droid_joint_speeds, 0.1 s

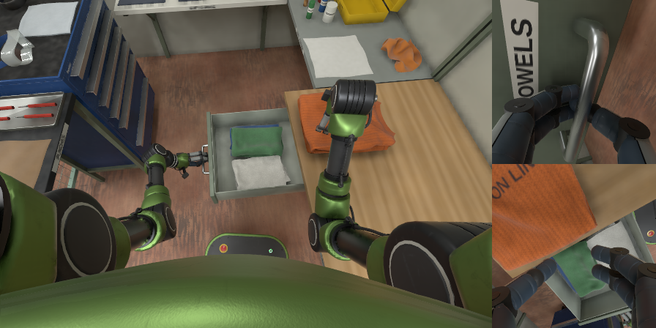R joints -2 8 131 -13 -94 -165, 518 -229 1003, 11 1 -99, -94 31 -10, 37, tips 0 -27 146, 12 27 147, -12 26 147. L joints 23 9 60 32 -74 -104, 511 202 683, 32 -89 -34, -12 32 -94, 0, tips 0 4 142, 12 -2 143, -12 -2 143. Torso joints 608. Base. Head 3 66. Camera 93 4 1590, 41 2 -91, 5 -100 0

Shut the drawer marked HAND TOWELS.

[0.00, 0.00, 0.00, 0.00, 0.00, 0.00, 0.71, 0.000, 0.000, 0.000, 0.000, 0.000, 0.000, 0.000, 0.000, 0.000, 0.00, 0.00, 0.00, 0.00, 0.00, 0.00, 1.00, 0.000, -0.011, -0.005, 0.000, 0.000, 0.000, 0.000, 0.000, 0.000, 0.000, 0.000, 0.000, 0.00, 0.00, 0.00]
